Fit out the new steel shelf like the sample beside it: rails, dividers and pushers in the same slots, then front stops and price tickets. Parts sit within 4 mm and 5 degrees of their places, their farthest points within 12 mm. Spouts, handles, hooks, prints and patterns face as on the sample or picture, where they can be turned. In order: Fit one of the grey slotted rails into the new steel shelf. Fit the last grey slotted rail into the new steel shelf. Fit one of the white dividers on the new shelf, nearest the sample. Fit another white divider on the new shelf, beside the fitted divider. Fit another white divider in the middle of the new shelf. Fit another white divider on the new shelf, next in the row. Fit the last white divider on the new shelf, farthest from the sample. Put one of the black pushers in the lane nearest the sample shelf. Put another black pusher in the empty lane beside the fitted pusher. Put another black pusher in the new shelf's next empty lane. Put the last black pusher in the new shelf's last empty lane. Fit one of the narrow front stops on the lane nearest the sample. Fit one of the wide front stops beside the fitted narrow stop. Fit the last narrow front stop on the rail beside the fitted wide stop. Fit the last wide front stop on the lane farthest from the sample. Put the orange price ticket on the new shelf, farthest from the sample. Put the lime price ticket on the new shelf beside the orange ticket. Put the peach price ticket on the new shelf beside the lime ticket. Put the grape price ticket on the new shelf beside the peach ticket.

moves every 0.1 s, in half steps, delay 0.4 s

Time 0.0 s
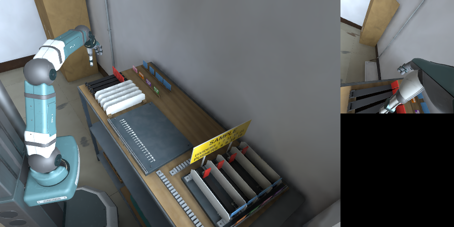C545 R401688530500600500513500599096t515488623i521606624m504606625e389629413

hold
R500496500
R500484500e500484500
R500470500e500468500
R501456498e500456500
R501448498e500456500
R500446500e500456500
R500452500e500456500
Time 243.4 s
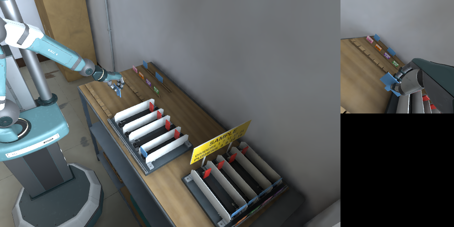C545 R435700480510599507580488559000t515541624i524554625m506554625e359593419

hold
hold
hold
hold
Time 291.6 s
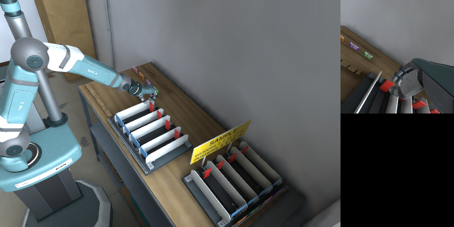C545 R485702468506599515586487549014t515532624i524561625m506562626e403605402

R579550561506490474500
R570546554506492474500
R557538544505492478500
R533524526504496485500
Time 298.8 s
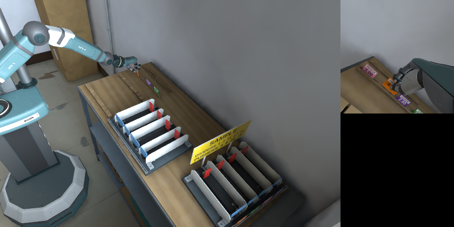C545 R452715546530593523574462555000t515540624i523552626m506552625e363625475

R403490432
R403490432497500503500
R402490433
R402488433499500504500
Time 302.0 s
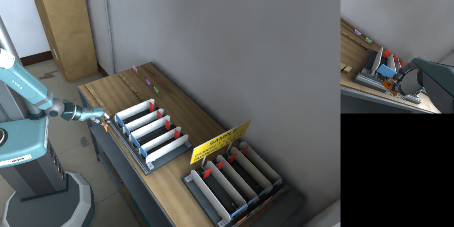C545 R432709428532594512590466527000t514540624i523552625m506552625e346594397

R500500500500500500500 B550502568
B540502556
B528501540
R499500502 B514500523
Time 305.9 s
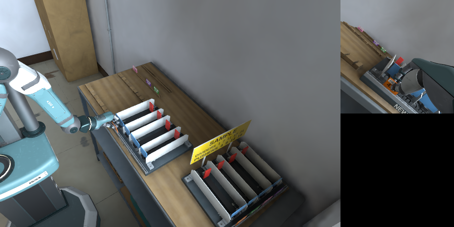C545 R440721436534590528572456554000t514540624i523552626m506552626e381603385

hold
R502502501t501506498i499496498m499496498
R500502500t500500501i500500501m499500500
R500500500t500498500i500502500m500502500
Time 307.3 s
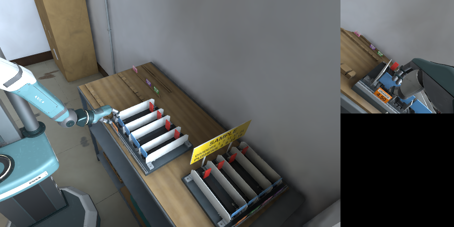C545 R440707436532591526573459555014t515533624i524562625m506561625e369595376

R593500570
R594500571
R593500570500500497500
R592502567
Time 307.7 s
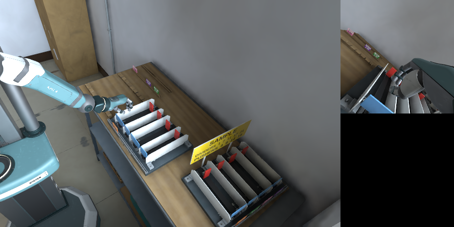C545 R456703448529593523575463555013t515533624i524561625m506561625e375599381

R594508568
R594518566
R593530563
R591542559
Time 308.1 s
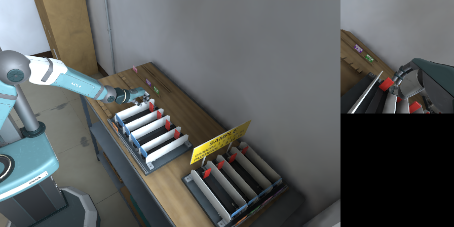C545 R476702462529593523574463556013t515533624i524561625m506561625e387608390

R585552554
R574554545500500497500
R559548535
R533530519
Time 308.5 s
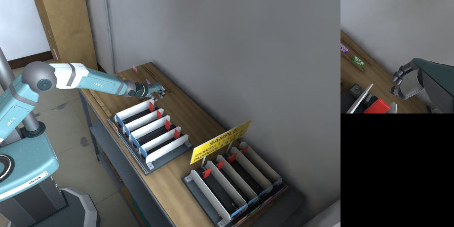C545 R495705476529593522575463556013t515533624i524561625m506561625e399624399

R512514507
hold
hold
hold
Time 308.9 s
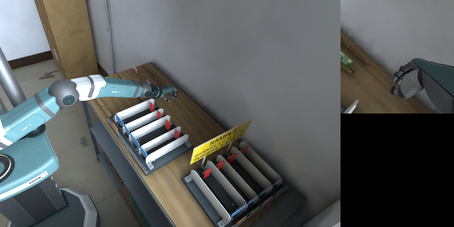C545 R512716486529593522575464556013t515533624i524561625m506561625e410649406

hold
hold
R498500499
hold
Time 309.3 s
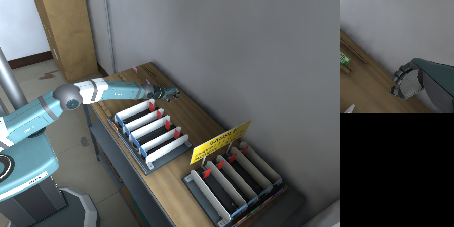C545 R512717486530593522574463556013t515533624i524561625m506561625e410650406

hold
hold
B499500500
B492500500
B478500500
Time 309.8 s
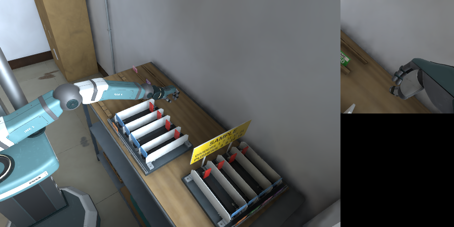C545 R512717486530593522574463556013t515533624i524561625m506561625e410649406

R497500503500500500500 B462500499
B450500496
B443501496
B441501496
B444501498
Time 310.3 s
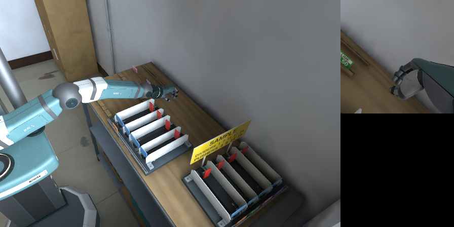C545 R509717490530593523574463556013t515533624i524561625m506561625e408649410

B452501500
B464501500
B478501500
hold
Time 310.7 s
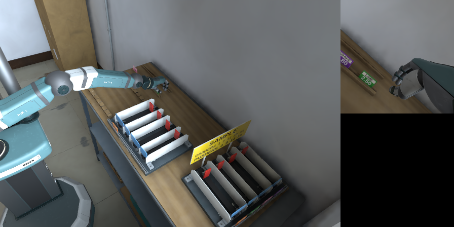C545 R496717507530593522574463556013t515533624i524561625m506561625e394649427

hold
hold
hold
hold
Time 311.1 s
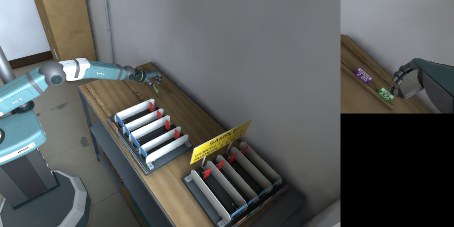C545 R487717520530593522574463555013t515533624i524561625m506561625e385649440

hold
hold
B500500500
hold
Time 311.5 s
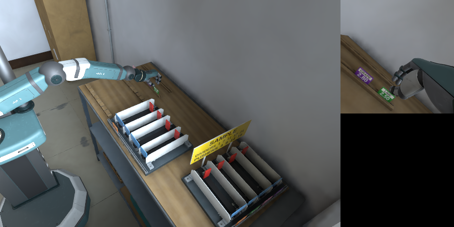C545 R487717520530593522574463555013t515533624i524561625m506561625e385649440

hold
hold
hold
R501498498
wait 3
R506520492498500499500
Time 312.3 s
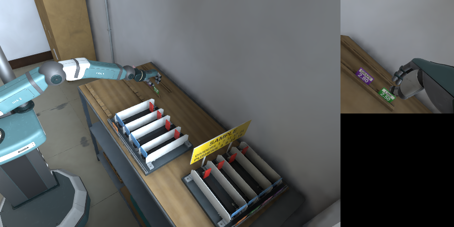C545 R486717520530593522574463556013t515533624i524561625m506561625e385649440

R511538486497500497500
R510548488
R504542495
R501526498
hold
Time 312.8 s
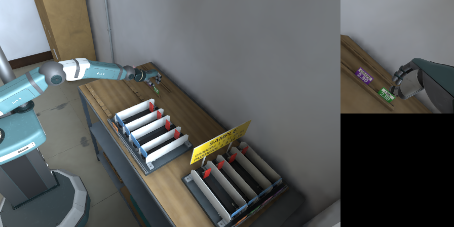C545 R487718519530593522574463556013t515533624i524561625m506561625e385650440

hold
hold
hold
hold
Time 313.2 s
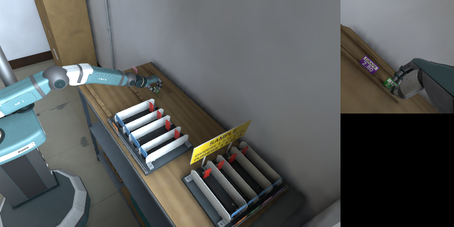C545 R488727518531593521574463556013t515533624i524561625m506561625e387656440

Rt500504500i500496500m500495500
hold
Ri500496500m500495499
Rt500503500i500496500m500495499
Rt500503500i500496500m500495500
Rt500503500i500495500
Rt500499500i500498500m500501500
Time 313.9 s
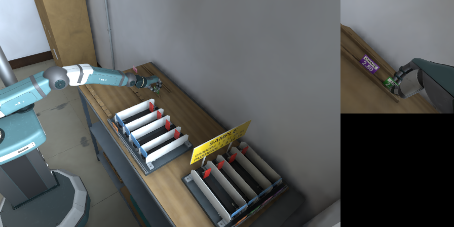C545 R489727518531593521574463556007t515535624i524558625m506557626e387655440

Rt501505498i499499499m500498498
Rt501511496i499497498m499496497
Rt501514495i499496498m499494497
Rt501512496i499495498
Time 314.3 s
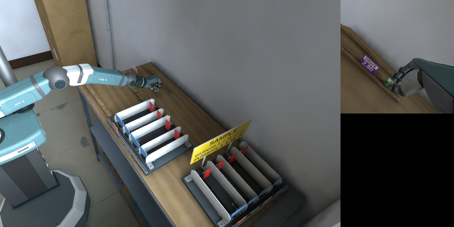C545 R488727518531593521574463556001t515538624i524554625m506553626e387655440

Rm500494497
hold
hold
R498464499
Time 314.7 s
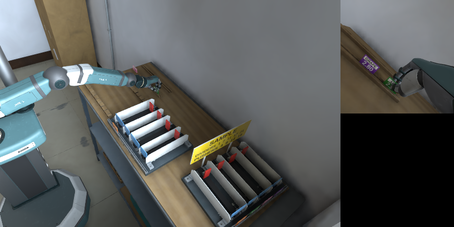C545 R488727518531593521574463556000t515540623i523553625m506553625e387655440

R492434494
R462438474
R429466450
R410482437500500503500
R406486432
R406490432
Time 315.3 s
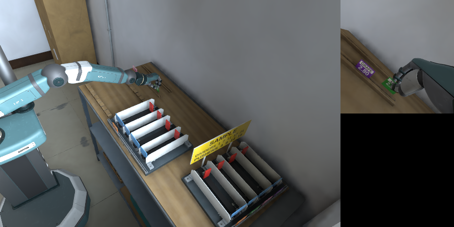C545 R488720518531593521574462556000t515540623i523553625m507552624e386650439

R405492433497500503500
R405492433
R405490433
R406490434499500504500
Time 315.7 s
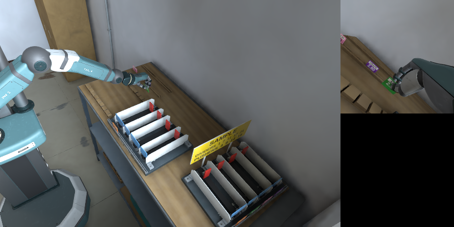C545 R471714506531593521574462556000t515540623i523553625m507552624e377628433

R406490434
R406490434
R405492433
R405492433499500504500
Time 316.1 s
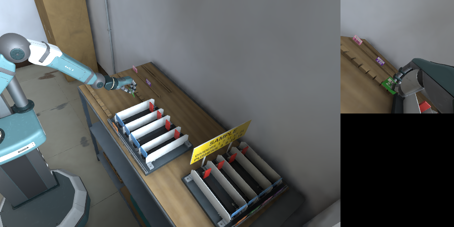C545 R452712492530593521574463556000t515540623i523553625m507552624e366612425

R408490436
R420492443
R434494454
R462498474
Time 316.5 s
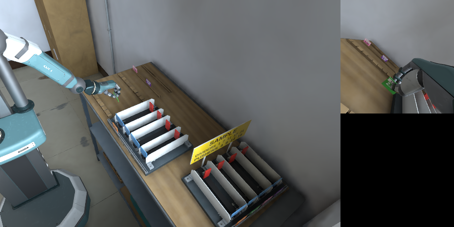C545 R432710479529593521575464556000t515540623i523553625m507552624e354602417

hold
hold
R500500500499500502500
hold
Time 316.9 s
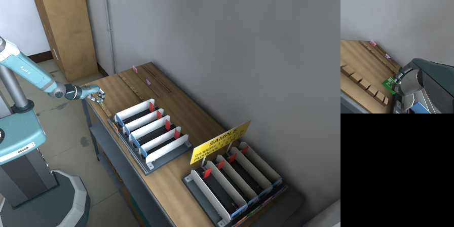C545 R416708467528594521575465556000t515540623i523553625m507552624e343595408

hold
B501500500
B507500500
B519500500
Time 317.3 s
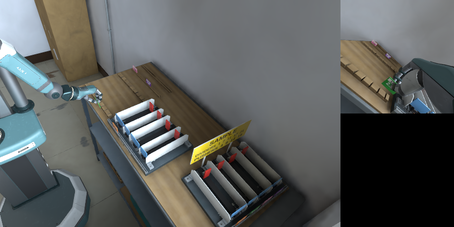C545 R414708466527594520576466556000t515540623i523553625m507552624e342595408

B533500500
B546500500
B555500500
B561500500
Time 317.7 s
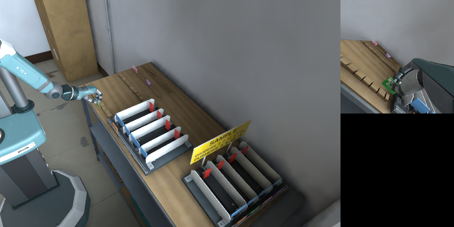C545 R414708465527594520576466556000t515540623i523553625m507552624e342595407

B565500500
B564500500
B561500500
B554500500
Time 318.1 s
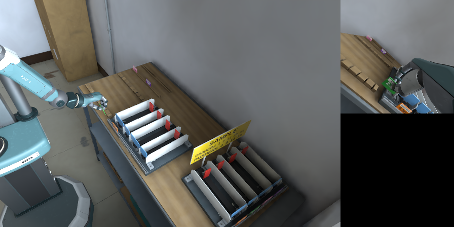C545 R425708451527594520576466556000t515540623i523553625m507552624e352595393

B545500500
B532500500
B518500500
hold
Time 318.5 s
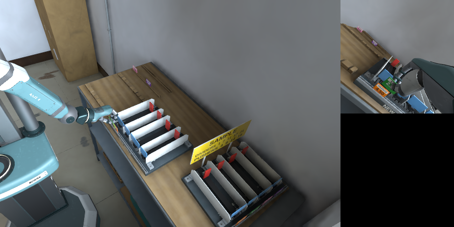C545 R441708430527594520576466556000t515540623i523553625m507552624e368595372

hold
hold
hold
hold
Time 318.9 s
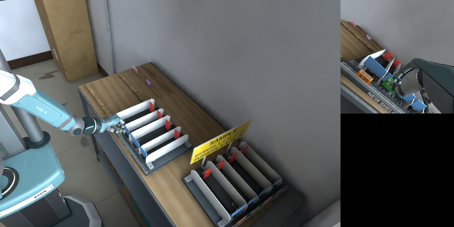C545 R450708418527594520576466556000t515540623i523553625m507552624e377595360

hold
hold
hold
hold
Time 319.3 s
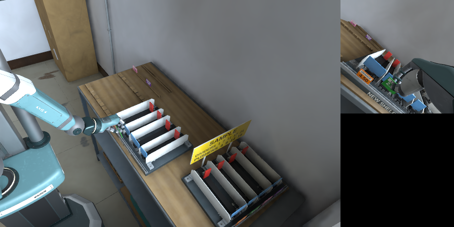C545 R449708419527594520576466556000t515540623i523553625m507552624e377595360

R503518503498498499500
R505538507
R507546508498498499500
R507540508498498499500
R503522503
R502508501
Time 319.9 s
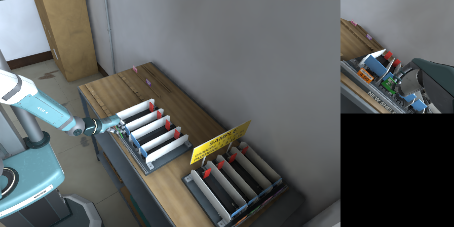C545 R450711419528594520575466557000t515540623i523553625m507552624e378595361

hold
hold
hold
Rt500511496
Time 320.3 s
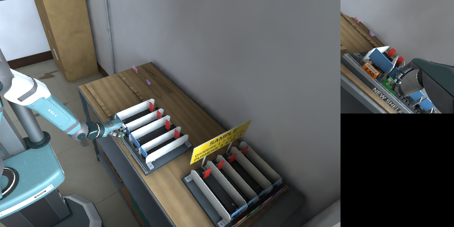C545 R451717420528594519574466558000t515540623i523553625m507552624e385599367

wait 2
R498502499
R500506497500500497500
R500508497
R502508501
R502508501
R502508501501500498500
R502510501506500492500
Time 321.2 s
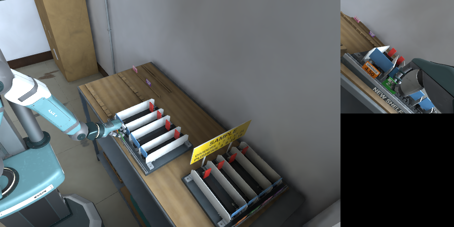C545 R451718420529594519574466558000t515540623i523553625m507552624e386599367

R502512501511500486500
R502518501513500484500
R500520500513500484500
hold
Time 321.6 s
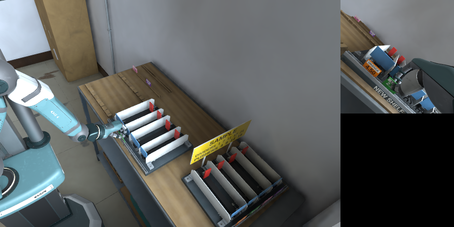C545 R451720420529594520574465558000t515540623i523553625m507552624e388600368

R500508500
hold
hold
hold
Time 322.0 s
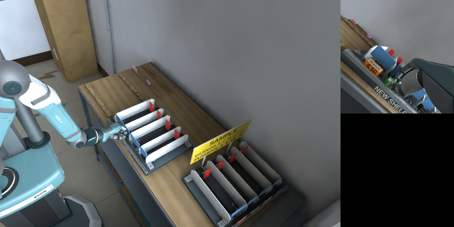C545 R452722421539588527569453554000t515540623i523553625m507553625e394605373

R502494501495500506500
R502480501489500514500
R502470501486500517500
R498466499487500516500
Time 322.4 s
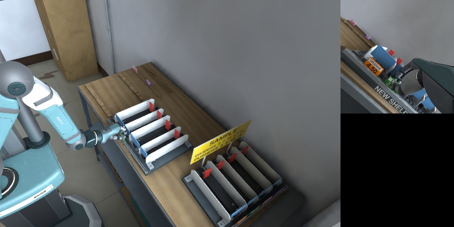C545 R452722421540587528569451554000t515541623i523554625m507553625e394605373

R498476499492500509500
hold
R500500500499500502500
hold
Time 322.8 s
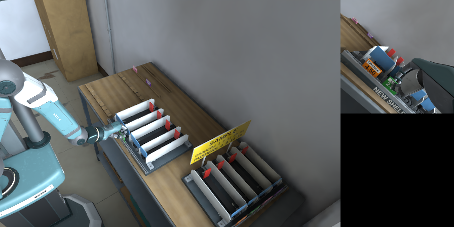C545 R452719420532592521573462557000t515541623i523553625m507553625e387600368

hold
hold
R498502499503502500500
R497506497506504499500
